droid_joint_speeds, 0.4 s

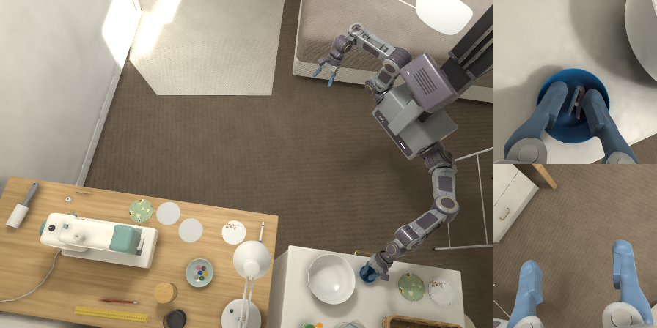R joints 170 -13 -75 113 -80 -47 164, 290 -350 287, 45 18 -87, 29 -96 -5, 72. L joints 118 45 57 55 56 -3 124, 575 461 129, 59 23 -78, 37 -93 0, 17. Torso joints 394. Base. Camera 1079 242 1570, -20 -29 -93, -87 50 3

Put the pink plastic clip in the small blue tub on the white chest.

[0.00, 0.00, 0.00, 0.00, 0.00, 0.00, 0.00, 0.00, 0.32, 0.09, 0.03, 0.23, 0.25, 0.07, 0.03, 0.21, 0.000, 0.000, 0.000, 0.000]
